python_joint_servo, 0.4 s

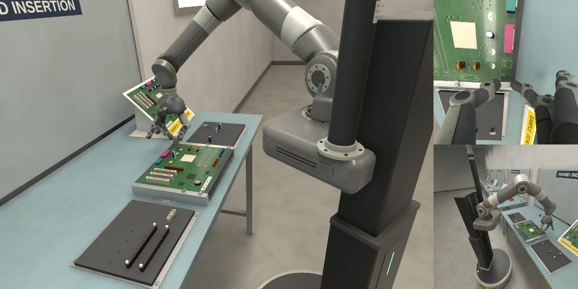R joints 7 53 32 89 -49 56 -11, 650 157 89, 0 0 -100, 82 57 0, 20, tips 0 -22 176, 30 108 170, 0 21 178, -30 99 175. Torso joints 861. Base. Camera -322 658 575, 72 -53 -45, -61 -79 -6
arm.servo_j([0.123, 0.919, 0.557, 1.560, -0.862, 0.978, -0.192])
arm.gripper.move(0.020)
arm.move_thumb(0.000, -0.022, 0.176)
arm.move_index(0.030, 0.108, 0.170)
arm.move_middle(0.000, 0.021, 0.178)
arm.move_ring(-0.030, 0.099, 0.175)
torso.move(0.861)
base.move(0.000, 0.000, 0.000)

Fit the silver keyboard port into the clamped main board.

arm.servo_j([0.130, 0.923, 0.555, 1.575, -0.861, 0.944, -0.178])
arm.gripper.move(0.005)
arm.move_thumb(0.000, -0.017, 0.174)
arm.move_index(0.030, 0.108, 0.171)
arm.move_middle(0.000, 0.012, 0.175)
